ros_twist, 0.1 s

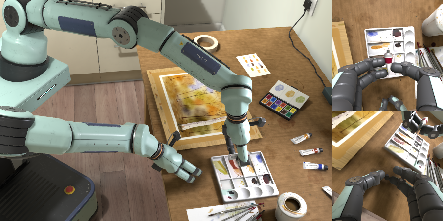R 731 191 31, 44 47 -77, 88 -37 29, 15, tips 0 -19 177, 15 23 178, -15 15 179. L 854 295 78, 21 2 -98, 63 -76 12, 7, tips 0 18 158, 15 -14 160, -15 -11 159. Camera 1010 -501 1077, -33 61 -72, 85 52 4

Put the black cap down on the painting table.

right_twist: {linear: {x: -0.023, y: -0.025, z: 0.050}, angular: {x: 0.00, y: 0.00, z: 0.00}}
right_gripper: {position: 0.033}
right_thumb: {thumb_x: 0.000, thumb_y: -0.027, thumb_z: 0.000}
right_index: {index_x: 0.000, index_y: 0.037, index_z: 0.010}
right_middle: {middle_x: 0.000, middle_y: 0.036, middle_z: 0.000}
left_twist: {linear: {x: -0.008, y: 0.005, z: -0.019}, angular: {x: 0.00, y: 0.00, z: 0.00}}
left_gripper: {position: 0.000}
left_thumb: {thumb_x: 0.000, thumb_y: 0.000, thumb_z: 0.000}
left_index: {index_x: 0.000, index_y: 0.000, index_z: 0.000}
left_middle: {middle_x: 0.000, middle_y: 0.000, middle_z: 0.000}
